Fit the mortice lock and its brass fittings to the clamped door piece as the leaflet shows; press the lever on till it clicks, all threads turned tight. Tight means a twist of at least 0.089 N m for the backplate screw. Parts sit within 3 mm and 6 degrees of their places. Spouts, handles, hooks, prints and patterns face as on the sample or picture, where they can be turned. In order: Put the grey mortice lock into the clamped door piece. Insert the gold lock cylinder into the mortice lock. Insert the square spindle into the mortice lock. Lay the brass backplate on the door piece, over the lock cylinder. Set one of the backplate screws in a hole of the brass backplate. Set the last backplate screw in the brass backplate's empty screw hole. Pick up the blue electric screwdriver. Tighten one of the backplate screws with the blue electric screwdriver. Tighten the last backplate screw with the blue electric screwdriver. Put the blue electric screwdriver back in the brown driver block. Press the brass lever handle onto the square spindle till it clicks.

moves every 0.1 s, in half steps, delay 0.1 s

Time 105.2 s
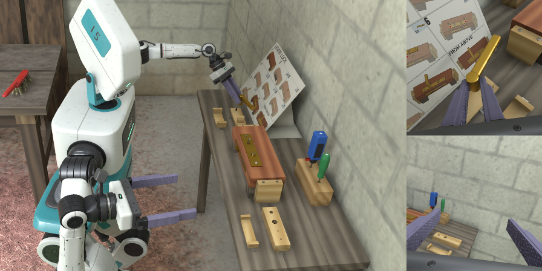C537 R506697447593507536536494407128e434767425 L563762670561572467452501412021e447719684

L507452441498466501500
L508458438498466501500
L508466434497466499500
L507476432497466499500
L510486429498466501500
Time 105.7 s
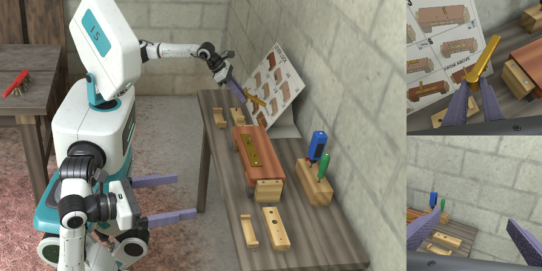C537 R506697447593507536536494407128e434767425 L565750653569572489483500401021e449718684

L511494426498466501500e569470478
L511498426497464499500e577466472
L507496428499464498500e589470459
L507502426500464500500e596470450
L508500425500466500500
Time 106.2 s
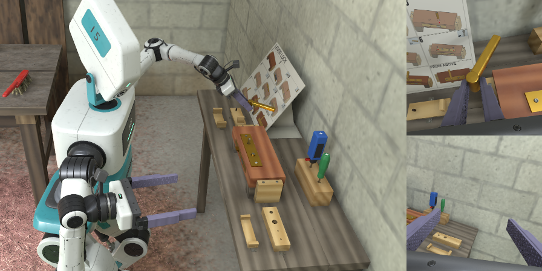C537 R506697447593507536536494407128e434767425 L568748633568572512517500401021e469711677

L508498425497466499500
L506500424497466499500
L508500423500466500500
L508502423500466500500
L506504429499468498500
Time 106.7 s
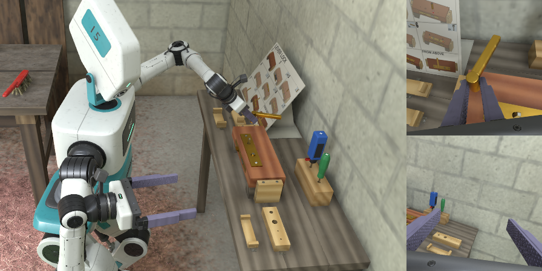C537 R506697447593507536536494407128e434767425 L570748612561572534549500413021e495703656

L506506437499472498500e549488408
L504504454499480498500e531486430
L503502470499488498500e516486455
hold
L499500498500498500500
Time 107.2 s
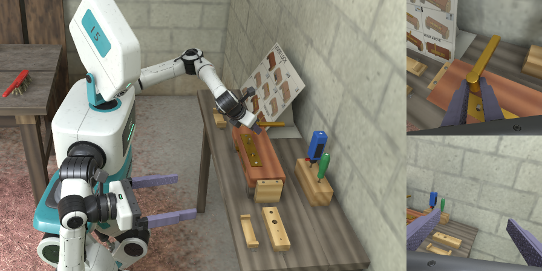C537 R506697447593507536536494407128e434767425 L571750597551572547568500426021e506700634

hold
hold
L491500491
L483502484e500488491
L479504479e498476486
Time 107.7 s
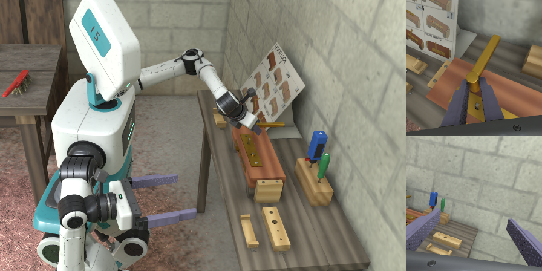C537 R506697447593507536536494407128e434767425 L570750596551572547568500427021e507700633

L479504479e497474484
L481504483e498480486
L485506487e499486489
L492510493e500494496
L498510496
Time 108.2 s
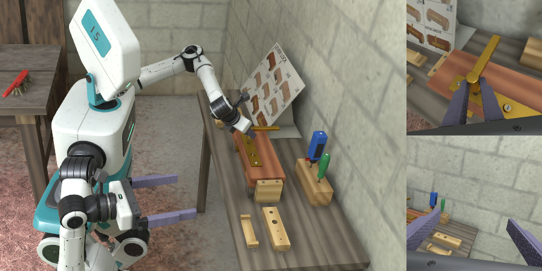C537 R506697447593507536536494407128e434767425 L565751591551572548568500427021e506695630

L500510500
L501510502
L500506500
hold
hold
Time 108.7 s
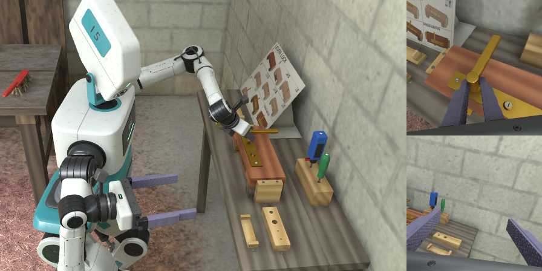C537 R506697447593507536536494407128e434767425 L565754591551572547568500427021e507695630

hold
L500508500
L500518500
L500522500
L500518500
